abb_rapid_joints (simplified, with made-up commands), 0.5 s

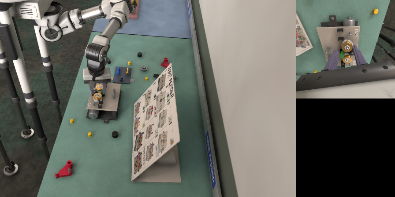R joints -14 110 86 120 68 89 -27, 506 -284 125, -2 10 -99, -98 -20 0, 41. Torso joints 571. Base. Camera 712 -1241 1016, 1 72 -69, 100 4 7
MoveAbsJ [-14.1,109.9,85.9,120.0,67.8,88.7,-27.2], v10, fine, tool0;
g_MoveTo 40.9;
Set_torso [570.5];
Set_base [0.0,0.0,0.0];

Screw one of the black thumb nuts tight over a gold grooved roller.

MoveAbsJ [-3.5,110.0,90.9,102.9,68.8,86.9,-36.2], v200, fine, tool0;
Set_base [0.0,-0.1,0.0];
